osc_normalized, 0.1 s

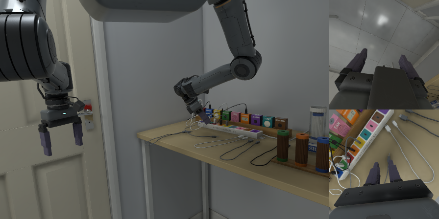R 381 -425 92, -15 -55 -82, -90 42 -12, 27. L 160 241 143, 0 0 -100, 50 -87 0, 94. Base. Camera -629 213 375, 91 -37 -18, -39 -92 -6

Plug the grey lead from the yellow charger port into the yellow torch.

[0.001, 0.015, -0.070, -0.047, 0.075, -0.023, 0.43, 0.000, 0.000, 0.000, 0.000, 0.000, 0.000, -1.00, 0.000, 0.000, 0.000]
